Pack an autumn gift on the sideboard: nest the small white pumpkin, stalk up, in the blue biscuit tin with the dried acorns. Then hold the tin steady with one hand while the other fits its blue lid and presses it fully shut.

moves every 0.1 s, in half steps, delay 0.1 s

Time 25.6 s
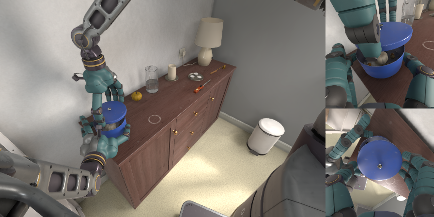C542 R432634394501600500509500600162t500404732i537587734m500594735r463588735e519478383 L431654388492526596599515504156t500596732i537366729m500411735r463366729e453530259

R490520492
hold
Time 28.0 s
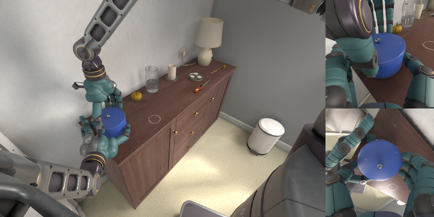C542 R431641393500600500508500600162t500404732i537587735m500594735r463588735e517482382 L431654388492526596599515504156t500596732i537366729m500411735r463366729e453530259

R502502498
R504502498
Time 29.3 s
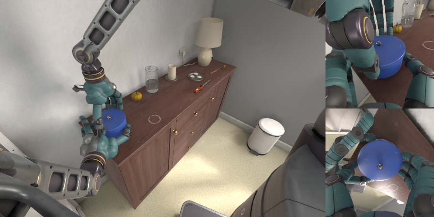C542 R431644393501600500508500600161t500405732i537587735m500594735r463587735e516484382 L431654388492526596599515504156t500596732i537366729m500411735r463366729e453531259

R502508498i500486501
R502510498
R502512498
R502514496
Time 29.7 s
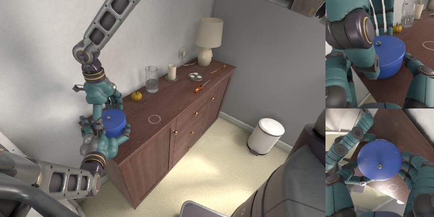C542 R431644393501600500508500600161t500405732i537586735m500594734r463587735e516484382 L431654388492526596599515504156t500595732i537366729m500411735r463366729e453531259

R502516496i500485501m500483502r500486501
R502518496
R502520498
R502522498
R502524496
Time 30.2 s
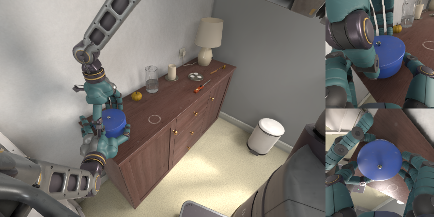C542 R431644393501600500508500600161t500404732i537586735m500594734r463587734e516485383 L431654388492526596599515504156t500595732i537366729m500411735r463366729e453531259

R502526496
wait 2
R502518498t500515502i500493501m500491501r500493501 Lt500495501i500496498m500508501r500496498
R502508498t500501500i500500501m500500501r500500501 Lt500501500i500499500m500501500r500499500
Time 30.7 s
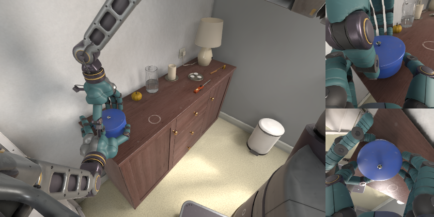C542 R431644393501600500508500600161t500404732i537586735m500594734r463587734e516485383 L431654388492526596599515504156t500595732i537366729m500411735r463366729e453531259

R502506498t500499500i500501500m500501500r500501500 L500496496m500499500
R502502498t500499500i500502500m500502500r500502500 Lm500499500
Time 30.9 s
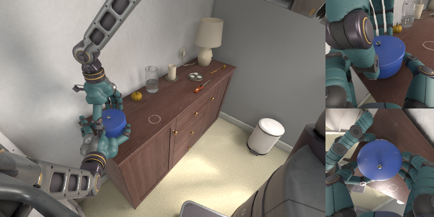C542 R431644393501600500508500600164t500403731i537587735m500595735r463588735e516485383 L431654388491526596599515505158t500597732i537365729m500410735r463365729e453531259

Rt500499500i500502500m500502500r500502500 L500496494t500502500m500498500
R504494496t500498500i500503500m500503500r500502500 Lt500502500i500496497m500497500r500496497
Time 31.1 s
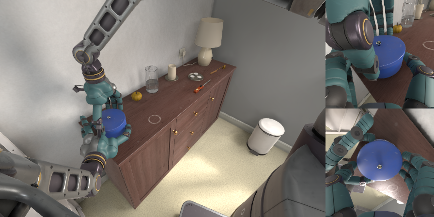C542 R431645393501600500508500600166t500402731i537588735m500596734r463589735e516485383 L431654388492526596599515505160t500598732i537368731m500409735r463368731e453531259

R502488496t500493500i500511500m500508500r500511500 L502496490t500504500i500488493m500494500r500488493
R502480498t500494501m500505500r500510500 L502494484i500481487r500481487
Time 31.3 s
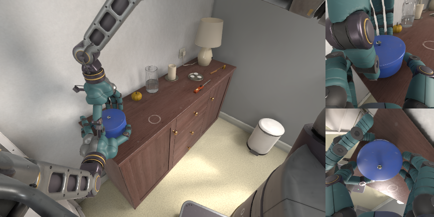C542 R432644393501600500508500600169t500401731i537590735m500598735r463590735e516484383 L431654388492526596599515505163t500599732i537369731m500408735r463369731e453530258

R502468498t500498501m500501500 L503492468t500501500i500472480m500496500r500472480
R504454496m500497500e504478494 L503488450t500499500i500480485r500480485
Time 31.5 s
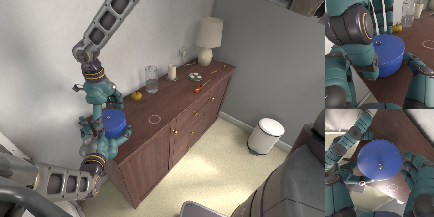C542 R432643393501600500508500600178t500396732i537598735m500602735r463598735e517482383 L431654386492526596599515505169t500602732i537360725m500404735r463360725e452529257

R508434494t500502500e512462494 L502478426i500486489r500486489
R514418488m500499500e518450495 L505468410
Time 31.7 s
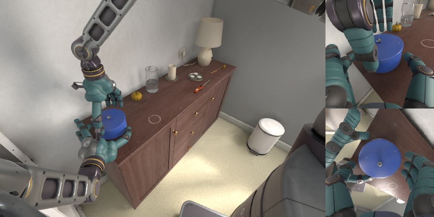C542 R432638393500600500508499600175t500397732i537599735m500600735r463599735e519477382 L431653380491526596599515505170t500601732i537349718m500403735r463349718e450526253

R522412485 L505454408t500499500r500495496
R526420483 L506450416i500493495r500493495
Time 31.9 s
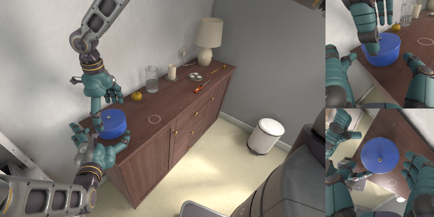C542 R434629392500600501508499600173t500398732i537599735m500599735r463599735e522469382 L432650370490526596599515506170t500601732i537348717m500403735r463348717e447520247

R524440485 L504456436
R516460488 L501468458i500494494r500493494
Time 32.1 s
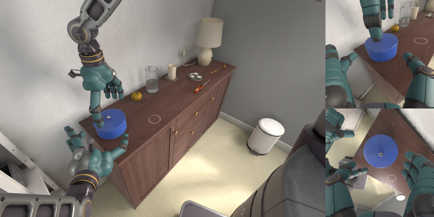C542 R437621390500600501508499600174t500398732i537599735m500599735r463599735e526464381 L432645362490527596599515506169t500600732i537345714m500403735r463345715e446515242

R508480492 L501482480i500492493r500492493
R502492498
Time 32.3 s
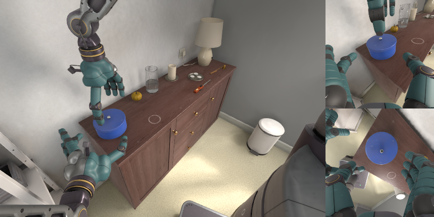C542 R438618389500600501508499600174t500398732i537599735m500599735r463599735e527462381 L433642358491526596599515505169t500600732i537342711m500403735r463341711e445513240

hold
hold
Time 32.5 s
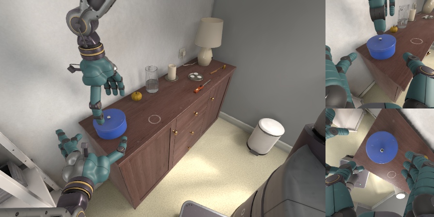C542 R438618389501600501507499600174t500398732i537599735m500599735r463599735e527462381 L433642358492526596599515505169t500600732i537336707m500403735r463337707e445513240

hold
hold
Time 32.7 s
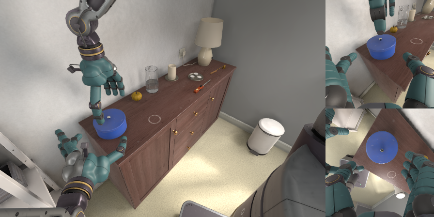C542 R438618389501600500507500600174t500398732i537599735m500599735r463599735e527462381 L432642358492526596599515504169t500600732i537336706m500403735r463336707e445513240

R502494496 L502496498
hold
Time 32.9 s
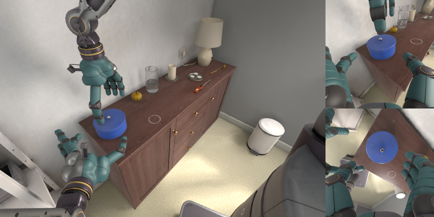C542 R438618389501600500507500600174t500398732i537599735m500599735r463599735e527462381 L433642358492526596599515504169t500600732i537336706m500403735r463336707e445513240

hold
hold
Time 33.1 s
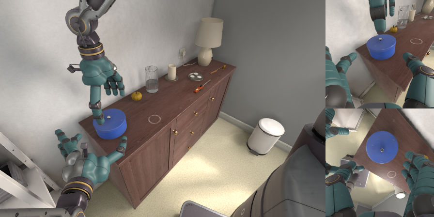C542 R438618389501600500508500600174t500398732i537599735m500599735r463599735e527462381 L433642358492526596599515504169t500600732i537336706m500403735r463336707e445513240

hold
hold
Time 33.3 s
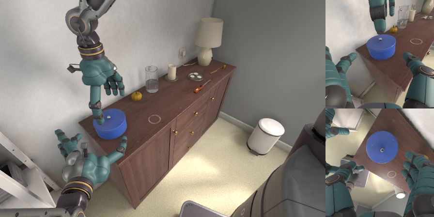C542 R438618389501600500508500600174t500398732i537599735m500599735r463599735e527462381 L433642358492526596599515504169t500600732i537336706m500403735r463336707e445513240

hold
hold
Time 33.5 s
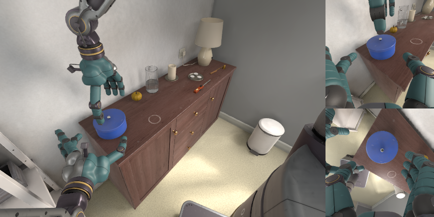C542 R438618389501600500508500600174t500398732i537599735m500599735r463599735e527462381 L433642358492526596599515504169t500600732i537336706m500403735r463336707e445513240

hold
hold
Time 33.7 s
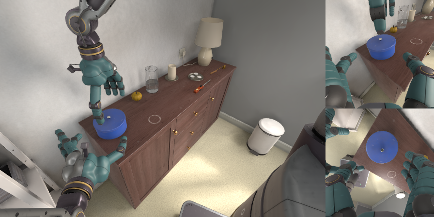C542 R438618389501600500508500600174t500398732i537599735m500599735r463599735e527462381 L433642358492526596599515504169t500600732i537336706m500403735r463336707e445513240

hold
hold
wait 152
done
